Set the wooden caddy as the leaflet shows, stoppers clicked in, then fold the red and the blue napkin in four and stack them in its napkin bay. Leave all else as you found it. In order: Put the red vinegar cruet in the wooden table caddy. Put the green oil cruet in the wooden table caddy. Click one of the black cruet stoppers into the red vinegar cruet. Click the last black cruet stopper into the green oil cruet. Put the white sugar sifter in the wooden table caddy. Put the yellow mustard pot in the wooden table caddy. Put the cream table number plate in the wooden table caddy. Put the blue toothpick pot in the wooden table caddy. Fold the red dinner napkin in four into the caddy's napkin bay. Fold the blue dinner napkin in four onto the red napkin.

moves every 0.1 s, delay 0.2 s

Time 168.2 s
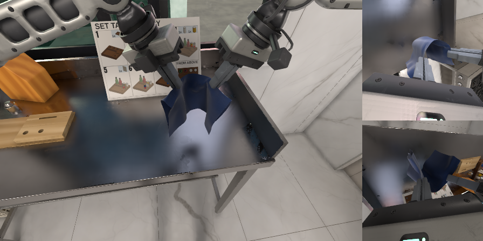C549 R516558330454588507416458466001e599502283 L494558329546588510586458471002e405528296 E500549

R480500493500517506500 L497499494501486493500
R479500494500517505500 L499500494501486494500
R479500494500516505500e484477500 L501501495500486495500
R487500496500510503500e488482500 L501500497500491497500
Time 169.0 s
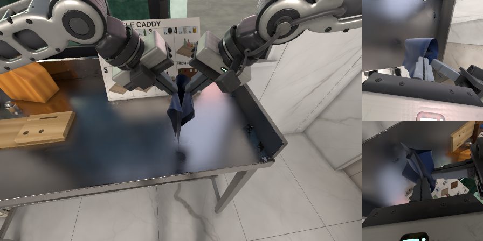C549 R501558325448581528416445500001e593492282 L492558325553580527584445500002e396531290 E500549

hold
hold
hold
B499500504
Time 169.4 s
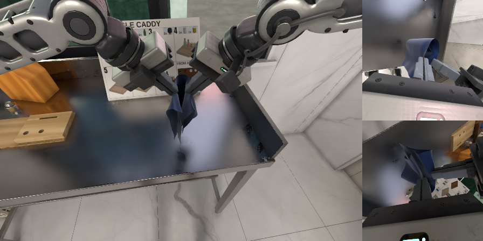C549 R501558325448581528416445500001e593493282 L492558325553580527584445500002e396531290 E500549

B498500512
B497500521
B495500529
R499500500 L499500500 B493500536
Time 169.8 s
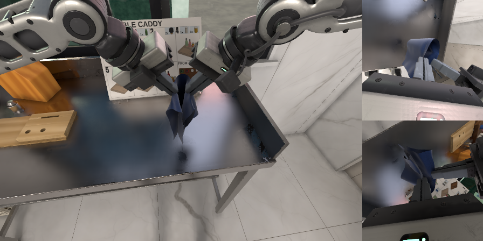C549 R501558325448581528416445500001e593493283 L492558325553580527584445499002e395531289 E500549

B492500544
R499499499 B491499551
L499500500 B490499558
B490499563
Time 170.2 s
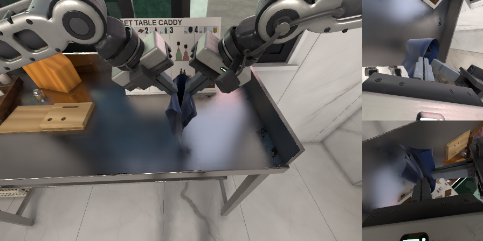C549 R501558325448581528416445500001e592492284 L492558325553580527584445499002e395531288 E500549

B489499568
L500500500500499500500 B488499573
L500500500 B487500577
R499500500 B486500579
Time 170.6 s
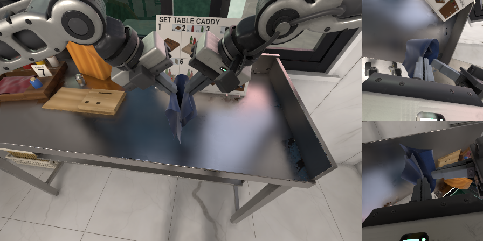C549 R501558325448581528416446500001e593492282 L492558325553580527584445499002e396531290 E500549

R499500500 B486499581
B486498582
B486499583
B486499582
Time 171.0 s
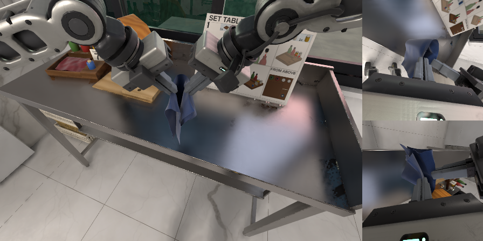C549 R501558325448581527416446501002e593492282 L492558325553580528584445500002e396531290 E500549

B486499581
B487499578
B487499575
B488499570
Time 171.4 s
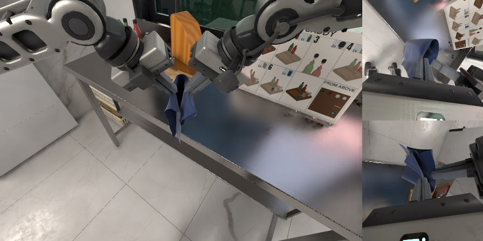C549 R501558325448581527416446500002e591492284 L492558325553580528584445500002e394531286 E500549

B489499566
B490500560
B491500554
B492500547
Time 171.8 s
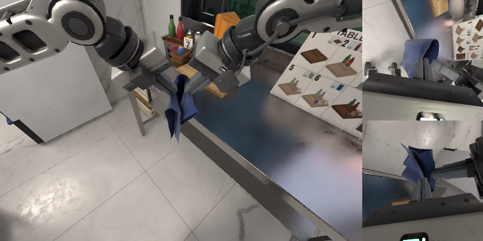C549 R501558325448581528416446500002e592492284 L492558325553580528584445500002e394531287 E500549

R501500500 L501500500 B493499540
B494500533
B496500525
B497500516
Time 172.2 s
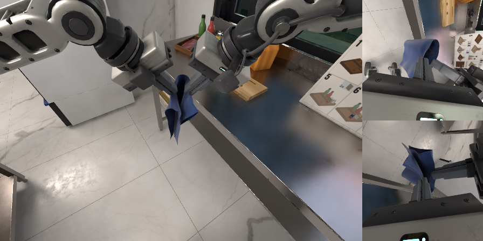C549 R501558325448581528416446500002e592492283 L492558325553580528584445500002e395531289 E500549

R501500500 L501500500 B499500508
R502500500 B502500505
L501500500500501500500 B509500510
B517500521
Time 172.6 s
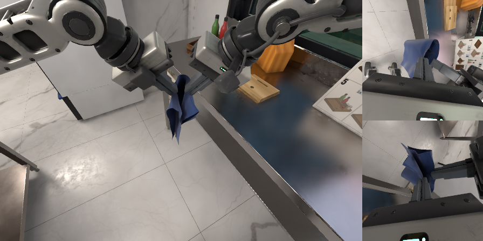C549 R501558325448581528416445500002e593492283 L492558325553580528584445500002e396531291 E500549

L499501502 B525501532
R499501501 L498501502 B532501541
B539502550
R499500501 B545502558
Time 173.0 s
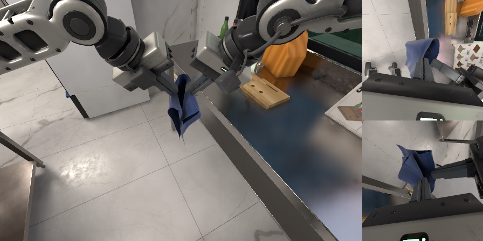C549 R501558325448581528416445500002e593493282 L492558325553580527584445499002e396531290 E500549

B551503565
B555504570
R499501500 L499500500499499500500 B558504574
B560504577
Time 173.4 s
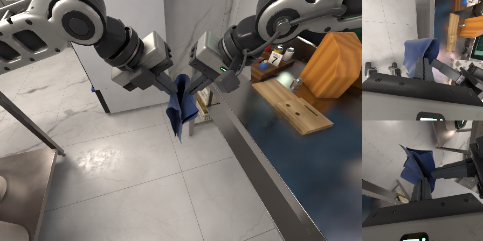C549 R501558325448581528416445500001e593492282 L492558325553580527584445499002e396531290 E500549

R499500500 B562505580
B563505580
B562505579
B560504577
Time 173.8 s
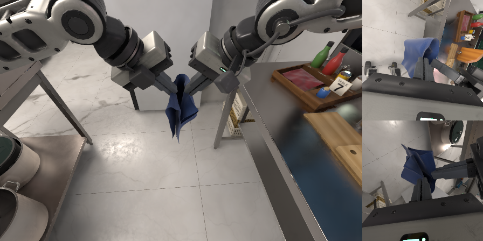C549 R501558325448581528416445500001e593492283 L492558325553581527584445500002e396531290 E500549

B557504574
B553503569
B549503563
L500500500501500500500 B544502556
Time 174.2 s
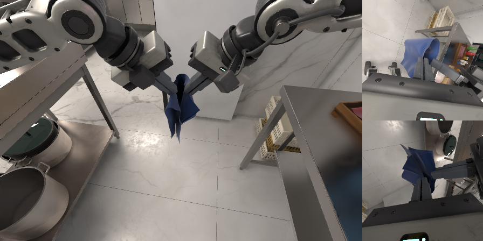C549 R501558325448581527416445500001e591492287 L492558325553581527584445500002e394531290 E500549

B537502548
B530501539
R501499498 L501499498 B523501529
B515500520
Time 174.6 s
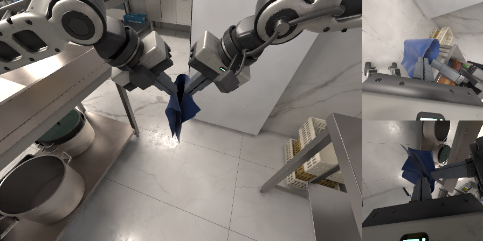C549 R501558325448581527416446501001e592492285 L492558325553580528584445500002e395531290 E500549

B507500510
R501499499 B503500500
B504500491
B508500485
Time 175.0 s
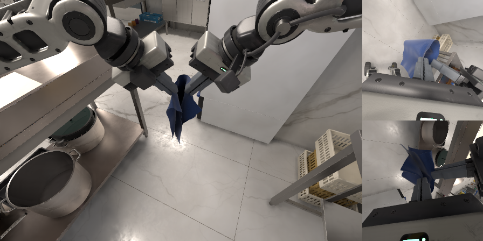C549 R501558325448581527416446500001e594492282 L492558325553580528584445500002e396531290 E500549

B512500478
L501500501 B515499472
R501500500 B519499465
B523499458
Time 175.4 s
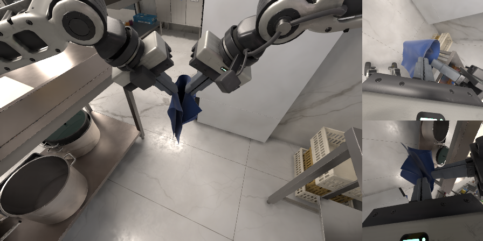C549 R501558325448581528416446500001e594492282 L492558325553580528584445500002e397531292 E500549

B526499452
L500501501 B528499447
L501500500500501500500 B531499442
B534498436
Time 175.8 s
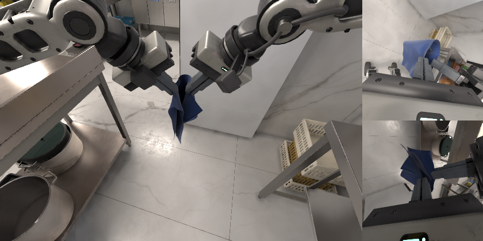C549 R502558325448581528416445500001e595493281 L493558325553580528584445500002e398531294 E500549

R501501501 B536497432
B538497428
B540497425
R500500500500501500500 B541497422
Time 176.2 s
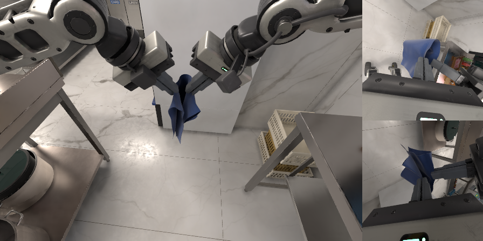C549 R502558325448581528416445500001e596493281 L493558325553580527584445499002e399531295 E500549

R500500500 B542497419
L501500500 B543497417
B544497416
B545497416
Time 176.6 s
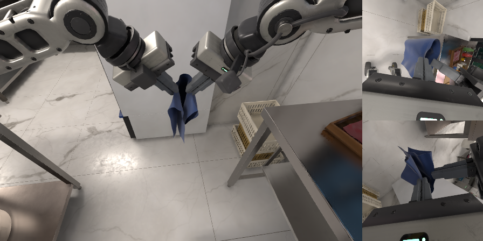C549 R502558325448581528416445501001e596492281 L493558325553580527584445499002e399531296 E500549

B545496416
B544496417
B543497418
B542497419
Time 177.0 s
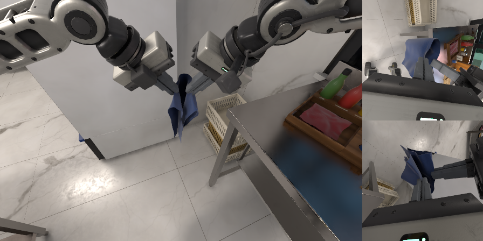C549 R502558325448581528416445501001e596492281 L493558325553580527584445499002e399531296 E500549

B541497422
B540497425
B538498428
B536498432
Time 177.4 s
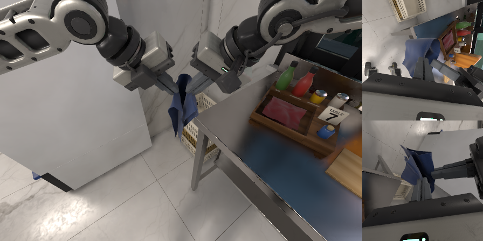C549 R502558325448581528416445501002e594492282 L493558325553580527584445499002e397531291 E500549

B534498437
B531498441
B528499446
B525499452
